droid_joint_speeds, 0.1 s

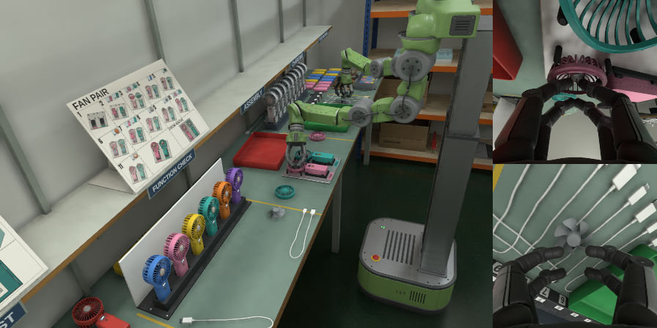R joints 45 30 30 36 146 118 -39, 493 -572 47, 8 8 -99, -71 70 0, 28, tips 18 -22 130, 18 22 130, -18 22 131, -18 -21 130. L joints -10 3 57 29 12 -133 69, 511 270 50, -16 62 -77, -96 -27 -2, 7, tips 17 12 145, 18 -11 145, -18 -5 146, -18 5 146. Torso joints 714. Base. Camera 30 1581 913, 42 -75 -51, -90 -43 -10

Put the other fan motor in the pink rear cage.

[-0.01, 0.01, -0.03, 0.00, 0.02, -0.04, 0.03, 0.78, 0.000, 0.000, 0.000, 0.000, 0.000, 0.000, 0.000, 0.000, 0.000, 0.000, 0.000, 0.000, -0.01, 0.00, 0.05, -0.01, 0.04, -0.06, 0.03, 1.00, 0.000, 0.000, 0.000, 0.000, 0.000, 0.000, 0.000, 0.000, 0.000, 0.000, 0.000, 0.000, -0.002, 0.000, 0.000, 0.00]
